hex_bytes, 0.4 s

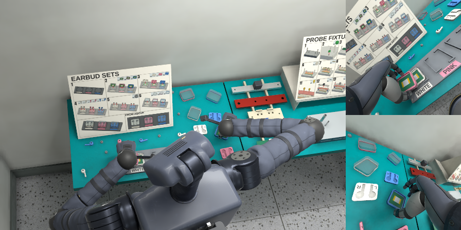R 344 1616 899, 0 100 0, 37 0 93, 44, tips 15 7 125, 15 87 126, 6 44 75, -10 40 66, -21 39 59. L -54 1600 736, -1 100 -4, 6 -4 -100, 31, tips 15 -15 124, 15 -78 125, 6 -44 63, -10 -42 56, -22 -42 51. Base. Camera 1659, 6 86 51, 100 -7 0

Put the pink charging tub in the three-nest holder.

8008008008008008008C1800800800800800800800800800800800800800800800BFA74B8357927CF6EBD5B800800800800800800800800800800800800800800800800800800
